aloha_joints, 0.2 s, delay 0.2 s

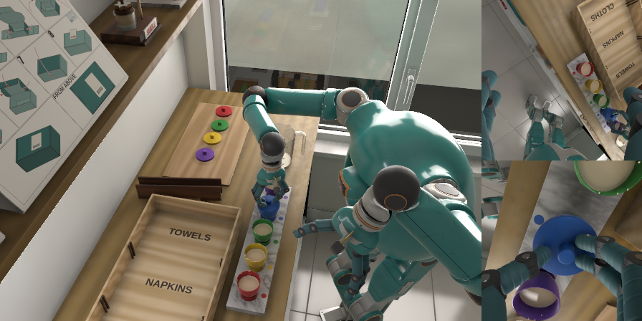R joints 89 55 -58 124 90 -98 90, 381 -108 97, 2 2 -100, 100 -4 2, 24, tips 0 -20 142, 12 22 145, -12 22 144. L joints 124 93 -56 88 -68 111 -29, 439 367 437, 34 -17 -93, 40 -86 31, 126, tips 0 75 145, 12 -74 147, -12 -74 147. Torso joints 446. Base. Camera 722 814 1170, -19 -71 -67, -96 29 -3
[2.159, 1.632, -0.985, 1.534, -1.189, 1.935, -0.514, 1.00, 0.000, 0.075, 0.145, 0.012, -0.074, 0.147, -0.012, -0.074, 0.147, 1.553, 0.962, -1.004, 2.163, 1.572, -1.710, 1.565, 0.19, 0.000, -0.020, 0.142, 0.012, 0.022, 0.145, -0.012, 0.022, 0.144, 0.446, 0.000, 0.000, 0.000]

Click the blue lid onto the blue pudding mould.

[2.165, 1.629, -0.983, 1.531, -1.191, 1.939, -0.511, 1.00, 0.000, 0.075, 0.145, 0.012, -0.074, 0.147, -0.012, -0.074, 0.147, 1.567, 1.077, -0.929, 2.146, 1.661, -1.743, 1.460, 0.31, 0.000, -0.028, 0.146, 0.012, 0.028, 0.147, -0.012, 0.028, 0.147, 0.446, 0.000, 0.000, 0.000]
